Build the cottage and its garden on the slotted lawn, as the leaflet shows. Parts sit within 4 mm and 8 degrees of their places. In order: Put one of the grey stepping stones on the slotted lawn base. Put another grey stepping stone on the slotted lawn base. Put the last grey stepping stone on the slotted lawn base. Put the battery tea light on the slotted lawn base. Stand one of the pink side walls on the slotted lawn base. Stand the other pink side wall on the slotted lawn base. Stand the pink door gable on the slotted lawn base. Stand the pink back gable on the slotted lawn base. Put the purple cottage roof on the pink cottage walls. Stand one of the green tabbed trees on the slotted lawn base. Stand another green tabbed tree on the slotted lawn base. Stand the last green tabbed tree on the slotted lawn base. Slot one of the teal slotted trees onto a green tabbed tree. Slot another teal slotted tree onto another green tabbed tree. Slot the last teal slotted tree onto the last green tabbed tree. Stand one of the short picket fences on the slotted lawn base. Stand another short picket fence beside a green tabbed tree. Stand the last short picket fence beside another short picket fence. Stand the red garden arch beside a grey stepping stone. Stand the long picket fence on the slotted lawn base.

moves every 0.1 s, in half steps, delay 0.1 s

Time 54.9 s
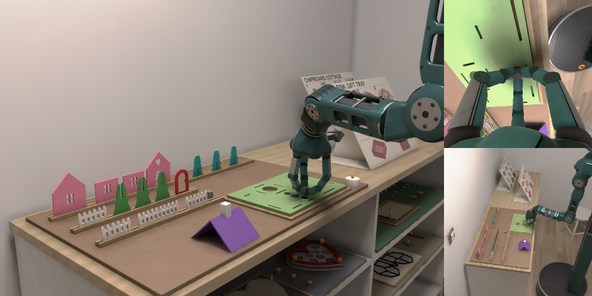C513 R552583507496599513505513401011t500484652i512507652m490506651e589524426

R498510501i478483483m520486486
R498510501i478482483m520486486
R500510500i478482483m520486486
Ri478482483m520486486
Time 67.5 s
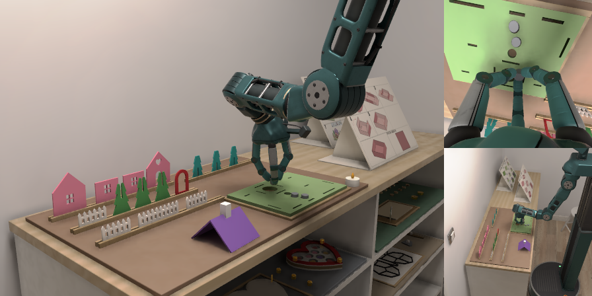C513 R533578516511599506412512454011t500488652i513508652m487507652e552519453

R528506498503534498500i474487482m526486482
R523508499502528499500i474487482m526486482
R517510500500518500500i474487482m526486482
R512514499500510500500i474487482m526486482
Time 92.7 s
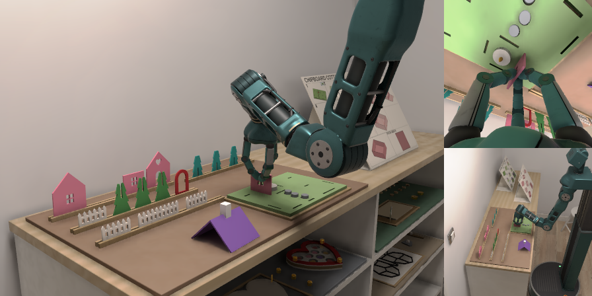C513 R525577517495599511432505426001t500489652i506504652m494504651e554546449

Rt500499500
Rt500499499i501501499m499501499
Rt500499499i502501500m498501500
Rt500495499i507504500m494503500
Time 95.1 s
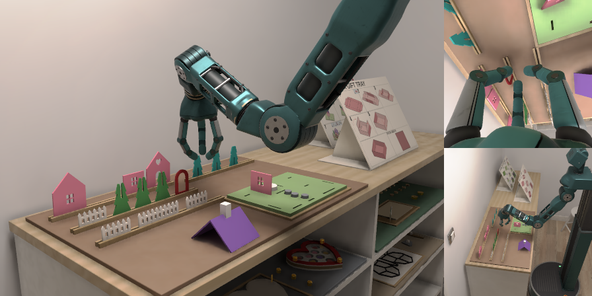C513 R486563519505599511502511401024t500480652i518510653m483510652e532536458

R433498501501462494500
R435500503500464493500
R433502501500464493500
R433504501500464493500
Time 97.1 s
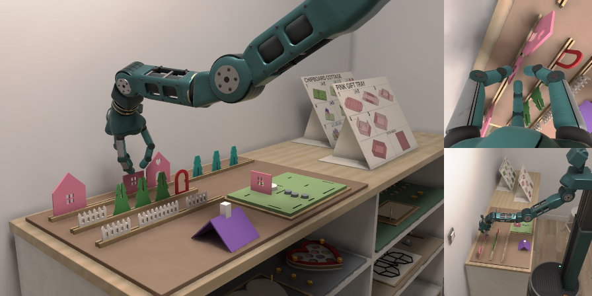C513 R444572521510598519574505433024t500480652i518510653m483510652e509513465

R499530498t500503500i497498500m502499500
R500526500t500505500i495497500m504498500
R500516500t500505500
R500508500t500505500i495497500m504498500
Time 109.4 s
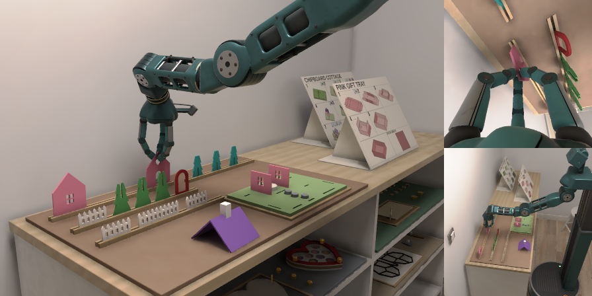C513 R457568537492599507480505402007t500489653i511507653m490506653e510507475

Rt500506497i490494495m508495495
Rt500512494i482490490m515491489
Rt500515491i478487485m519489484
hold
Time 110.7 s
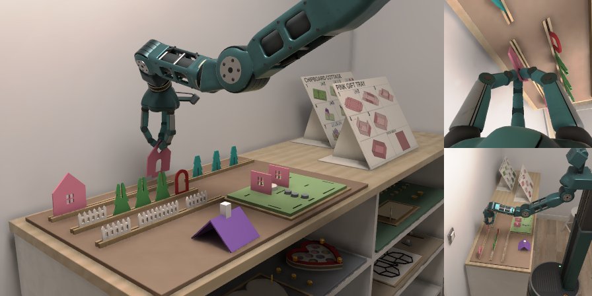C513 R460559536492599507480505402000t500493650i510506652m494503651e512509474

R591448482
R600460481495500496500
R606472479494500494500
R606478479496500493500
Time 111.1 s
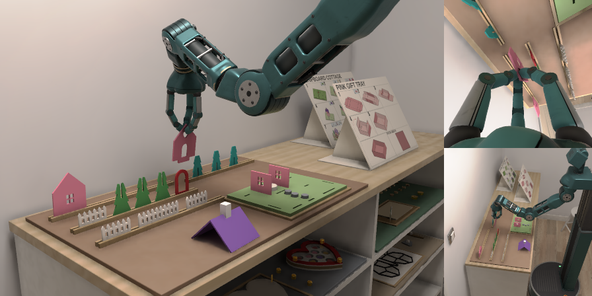C513 R479549532494600505480503402000t500493650i510506652m494503651e521521472

R608484478496500493500
R611488478494502492500
R611494478493502493500
R609498479494500494500
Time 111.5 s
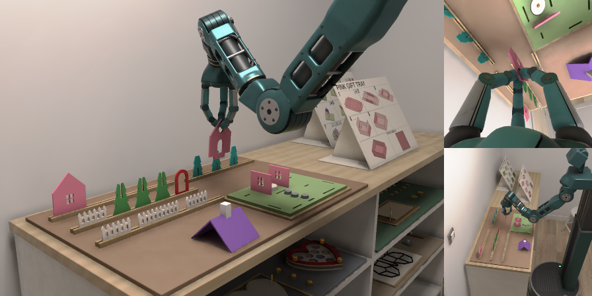C513 R502545527498600502479501402000t500493650i510506652m494503651e532529471

R609502479496500493500
R608504478496500493500
R602510480496500493500
R591518482497500495500
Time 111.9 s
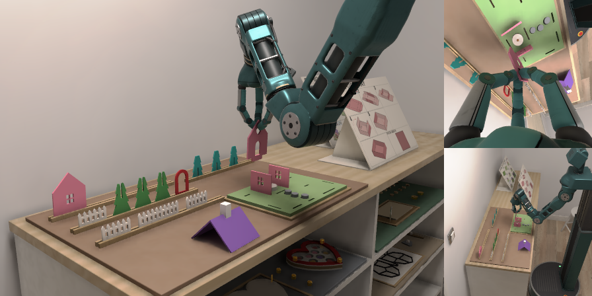C513 R525546522501600499479499402000t500493650i510506652m494503651e543536468

R568526486497500495500
R542532491
R519548497
R506562501
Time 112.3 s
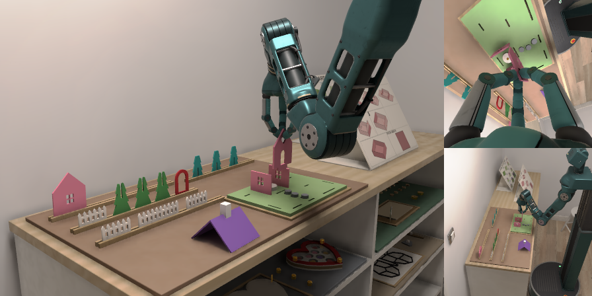C513 R538551519504600497479498402000t500493650i510506652m494503651e552541463

R500558500
R500544500
R500528500500500500500
R500514500
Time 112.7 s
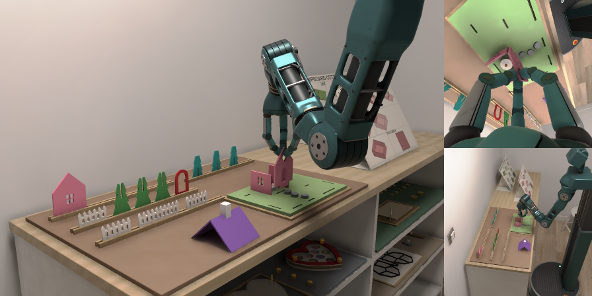C513 R538563519504600497479498402000t500493650i510506652m494503651e556544456

R498506501
R498504501
hold
hold
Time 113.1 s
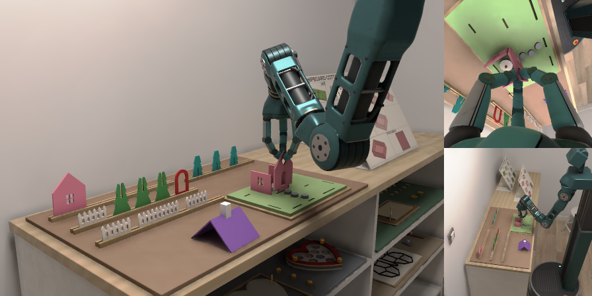C513 R538565519504600496479497402000t500493650i510506652m494503651e556544455

hold
R498500501
R495502503500502500500
R492502506
R495504503500502500500
R498506501
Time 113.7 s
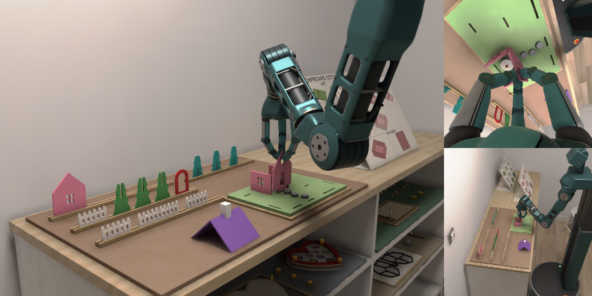C513 R537565520504600496478497402000t500493650i510506652m494503651e556544456

R500508500
R500508500
R500510500
R500510500
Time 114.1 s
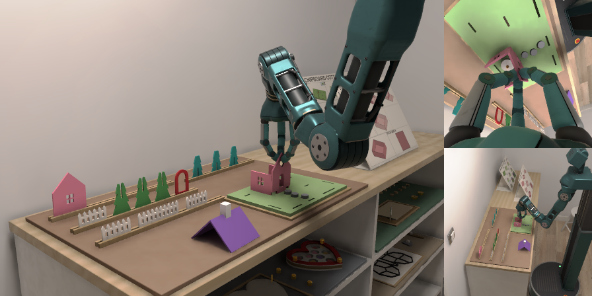C513 R537566520504600496478497403000t500493650i510506652m494503651e556544455

R500510500
R500510500
hold
hold
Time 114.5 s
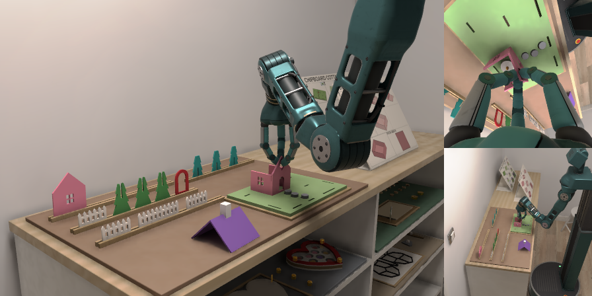C513 R537568520504600497478498403000t500493650i510506652m494503651e557545455

hold
R502502499t500506496i485492491m511493492
Rt500497500i497498497m499500498
R500502500t500490502i505503500m491505501
Rt500489502i506503500m490506501
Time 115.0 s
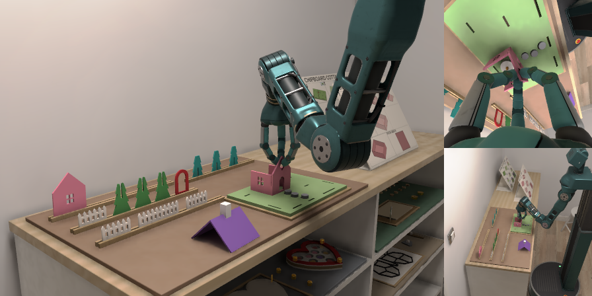C513 R537568520504600496478497403003t500491650i511506652m493504651e557545454

R500500500t500490502i506503501m490506502
Rt500497501i503502501m495503501
R500496500i501500500m499501500
R500484500t500501500
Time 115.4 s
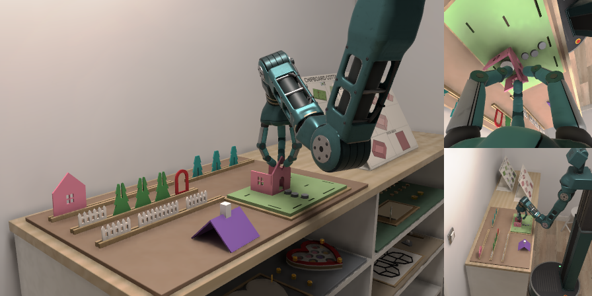C513 R537569520504600496478497403022t500480653i517510653m483510653e557545454

R497470499
R489462498
R474458493499500503500
R449462486499500506500
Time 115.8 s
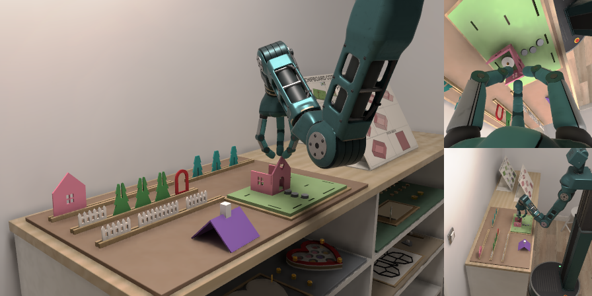C513 R536562520504600497478497403021t500481653i516509652m483510652e555544457

R426468480499500510500t500499500i501501500m499501500
R408474475501500512500
R400478473501500512500
R396482471501500512500
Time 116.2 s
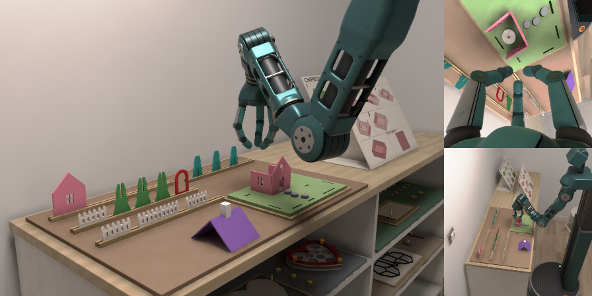C513 R519556515497600497478496403023t500480653i517510652m483510652e548541460

R396486471499500513500
R396488471499500513500
R397490473499500513500
R396492474499500513500
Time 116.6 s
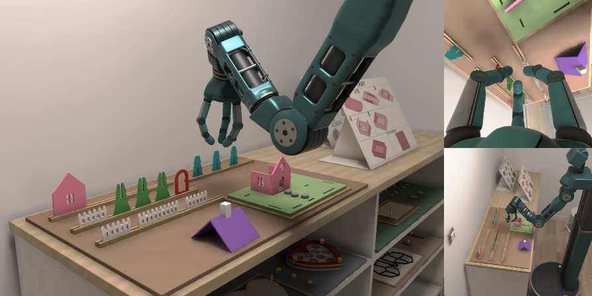C513 R496553509488599497478494403023t500480653i517510652m482510652e538537460

R394492472499500513500
R396494471502500513500
R396496471502500513500
R397496473500500514500
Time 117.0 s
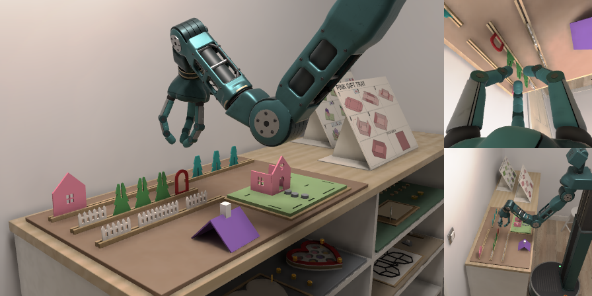C513 R474551504480598497479493403023t500480653i517510652m482510652e528533459

R397496473500500514500
R396500471501500512500
R396502471501500512500
R396504471500500514500
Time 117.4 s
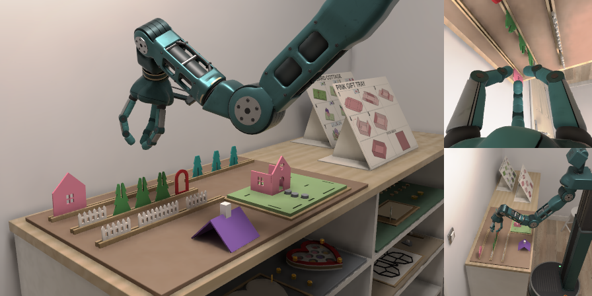C513 R451551498471596497480491403023t500480653i517510652m482510652e517526457

R397506473500500514500
R397508473502500513500
R400512473501500512500
R409518477501500512500
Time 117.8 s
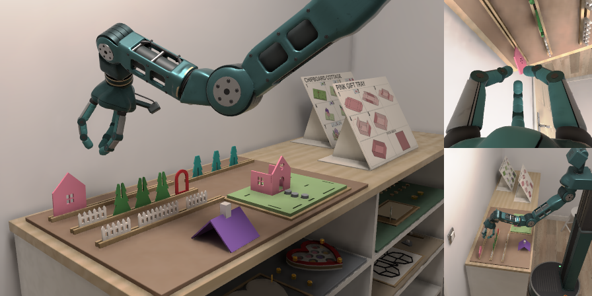C513 R428552492463593498480490402023t500480653i517510652m482510652e507517454

R424524481501500512500
R453528488
R478526496
R493518500
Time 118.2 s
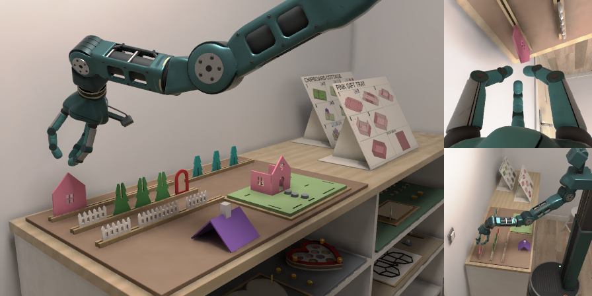C513 R415557489458591498481489402023t500480653i517510652m482510652e499507453

R498512501
hold
R500504500
hold
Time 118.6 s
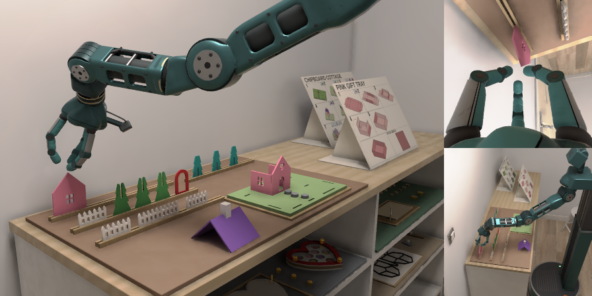C513 R414560489457590498481489402023t500480653i517510652m482510652e498506453

hold
hold
R502504499
R502512499
R502522499
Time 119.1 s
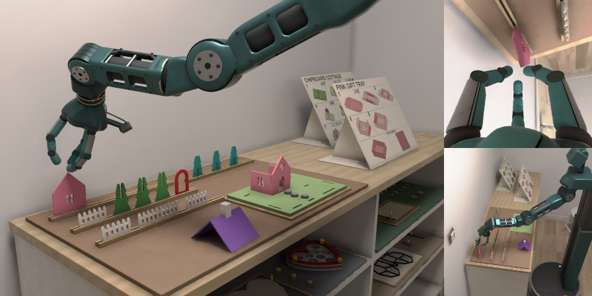C513 R414561488457590498481489402023t500480653i517510652m482510652e498506452

R502528499
R502530499
R502526499t500504500i498499500m502499500
R500518500t500506500i496498500m504498500
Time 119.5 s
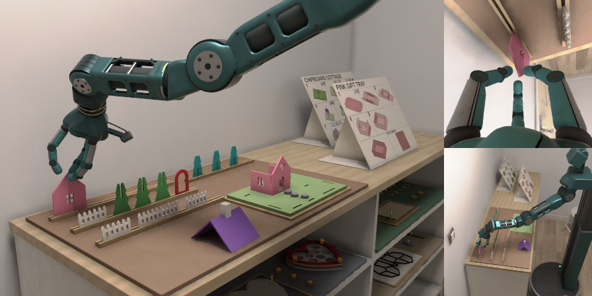C513 R414566488457590498481489402023t500480653i517510652m482510652e498506452

R500512500t500506500i496498500
Rt500506500i496497500m504498500
R500502500t500506500i496497500m504498500
Rt500506500i495497500m504498500
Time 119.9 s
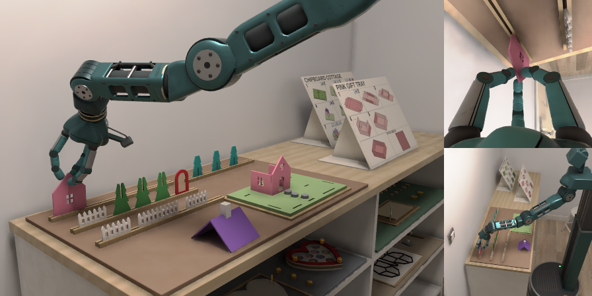C513 R414569488457590498481489402013t500487653i513508653m486508652e498506452

Ri499500500m504498500
Rt500500499m504498500
Rm505497500
Rm505497500
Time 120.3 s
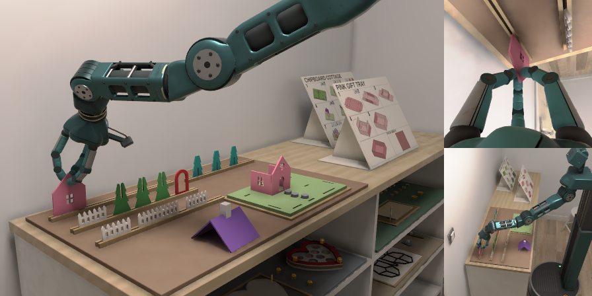C513 R414569488457590498481489402006t500490653i512507653m491505653e498506452

Rm505497499
Rt500507497i491495495m507496495
Rt500513493i483490490m514492489
Rt500516491i478487486m519489485
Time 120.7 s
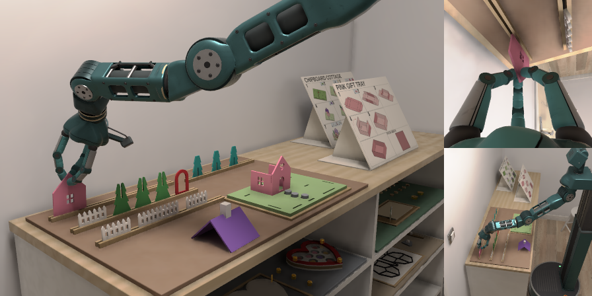C513 R414569488457590498481489402003t500492652i512507652m493504652e498506452

Ri480488487
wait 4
R498498501
hold
hold
hold
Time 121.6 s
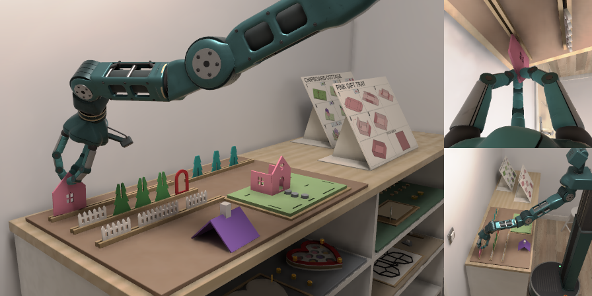C513 R414569488458591498481489402001t500493651i511506652m494503652e498505453

R498490501
R501478502m517490487
R507460503
R514446507m518490487
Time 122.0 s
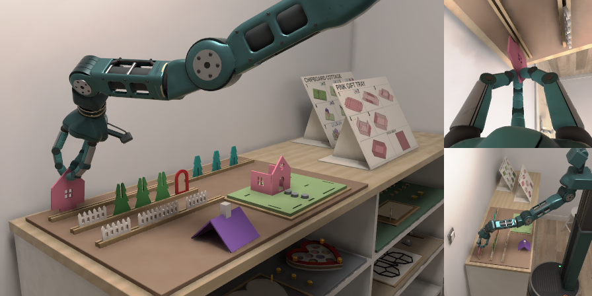C513 R414566488457590498481489402001t500493651i511506652m494503652e498506453

R536436517499500498500
R558434526495498496500
R579442531494498494500
R589452536493498493500
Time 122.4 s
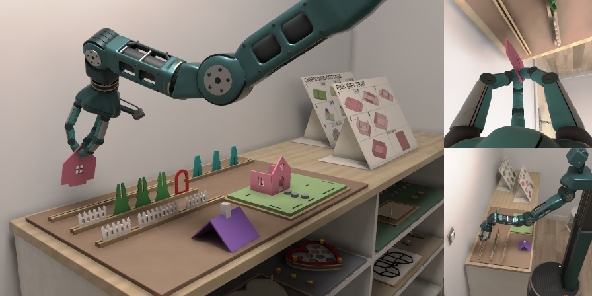C513 R421554491458591497481488403000t500493651i510506652m494503651e503512454

R594466540494498492500
R597474543494498492500
R598480542492498491500
R598484542492498491500
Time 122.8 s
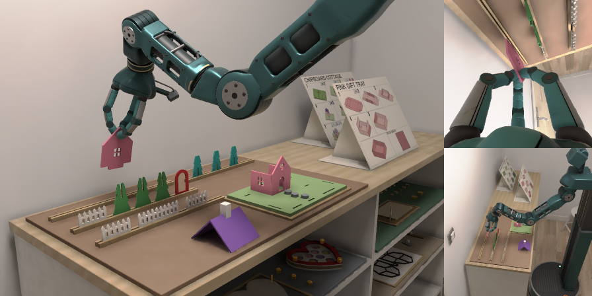C513 R441545499463592493482485403000t500493651i510506652m494503651e512520460

R600488544494498492500
R600492544494498492500
R600496544494498492500
R600500544493498493500
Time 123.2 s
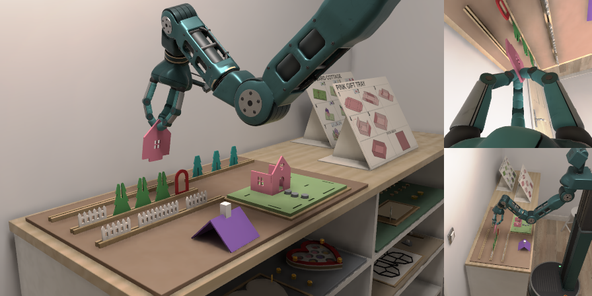C513 R465542509468594487482481404000t500493651i510506652m494503651e521524466

R598504542493498493500
R598506542493498490500
R598510542493498490500
R598514542494498492500
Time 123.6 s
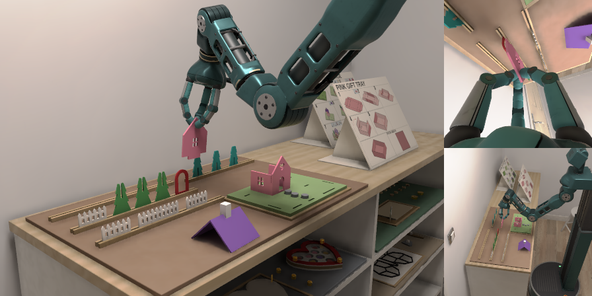C513 R487543518474595482482477404000t500493651i510506652m494503651e530527473

R598520542494498492500
R596524542494498492500
R593534541494498494500
R589542539496498493500
